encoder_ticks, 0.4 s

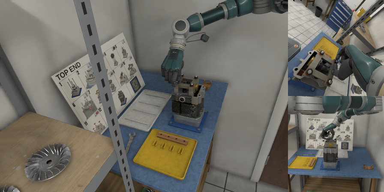R joints 89 54 -104 84 131 -60 -76, 537 -185 999, -1 4 -100, 0 100 4, 7, tips 17 32 106, 18 63 108, 7 43 74, -10 41 65, -21 39 59. Torso joints 786. Base. Camera 307 493 1443, 41 -72 -57, -90 -43 -10
3055,2665,862,3005,3534,1367,1183,7,17,32,106,18,63,108,7,43,74,-10,41,65,-21,39,59,786,0,0,2048

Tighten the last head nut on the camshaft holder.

3038,2454,875,2752,3514,940,668,7,17,32,106,18,63,108,7,43,74,-10,41,66,-21,39,59,787,0,0,2048
